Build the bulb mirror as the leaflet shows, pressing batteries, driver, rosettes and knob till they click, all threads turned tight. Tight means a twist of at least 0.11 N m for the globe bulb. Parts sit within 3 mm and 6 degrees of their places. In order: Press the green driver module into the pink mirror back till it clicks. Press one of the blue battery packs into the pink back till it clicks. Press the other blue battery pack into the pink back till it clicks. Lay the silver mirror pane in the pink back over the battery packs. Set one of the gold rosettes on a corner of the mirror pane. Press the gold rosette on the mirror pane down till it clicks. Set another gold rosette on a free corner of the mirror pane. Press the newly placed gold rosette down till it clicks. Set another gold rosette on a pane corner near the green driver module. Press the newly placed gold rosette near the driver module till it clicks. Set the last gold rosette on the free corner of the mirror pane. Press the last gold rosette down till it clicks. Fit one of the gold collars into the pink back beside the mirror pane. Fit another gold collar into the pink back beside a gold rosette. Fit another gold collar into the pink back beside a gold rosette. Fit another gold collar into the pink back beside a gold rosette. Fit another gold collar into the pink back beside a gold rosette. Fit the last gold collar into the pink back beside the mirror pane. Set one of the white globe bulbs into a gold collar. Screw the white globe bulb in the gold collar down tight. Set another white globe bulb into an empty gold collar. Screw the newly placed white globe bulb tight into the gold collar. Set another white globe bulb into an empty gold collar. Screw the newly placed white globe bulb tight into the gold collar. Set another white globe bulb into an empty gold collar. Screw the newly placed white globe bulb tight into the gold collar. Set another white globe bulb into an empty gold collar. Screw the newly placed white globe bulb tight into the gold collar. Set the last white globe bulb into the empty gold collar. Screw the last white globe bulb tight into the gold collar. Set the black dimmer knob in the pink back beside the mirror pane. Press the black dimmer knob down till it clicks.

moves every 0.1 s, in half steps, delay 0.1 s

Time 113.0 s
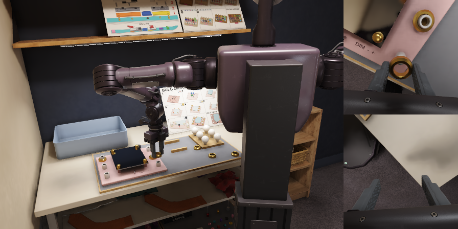C520 R622639560500600500527500596069e681543524 L478651526500600500568500573039e446548469

hold
hold
L503498497
hold
hold
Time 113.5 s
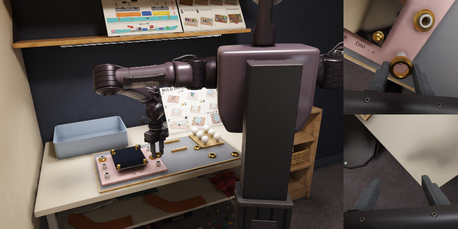C520 R622638559500600500527500596069e681543524 L479651526500600500568500573039e446548469

hold
L501516496
L501534496
L500538498
L500534498
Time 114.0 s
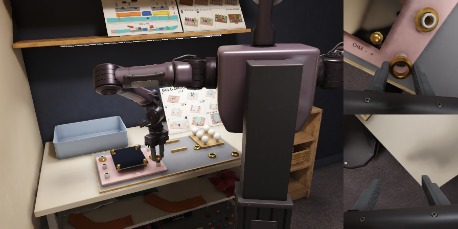C520 R622638559500600500527500596069e681543524 L479656525500600500568500573039e445548471

L503526497
L503522497
L500520498
L500516498
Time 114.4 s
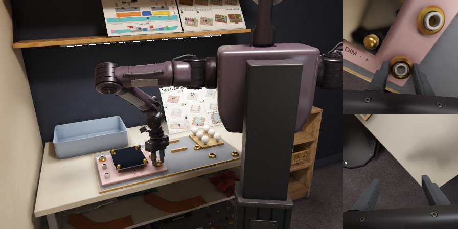C520 R622638559500600500527500596069e681543524 L479663525500600500568500573039e445548476

L501508496
hold
hold
L501500496500500500512
hold
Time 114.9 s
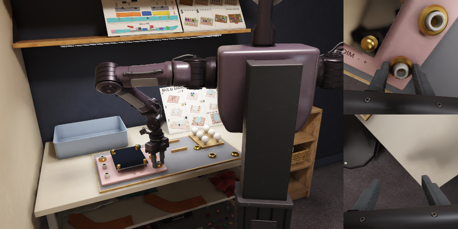C520 R622638559500600500527500596069e681543524 L479664525500600500568500573039e445548477

hold
hold
L502498500
hold
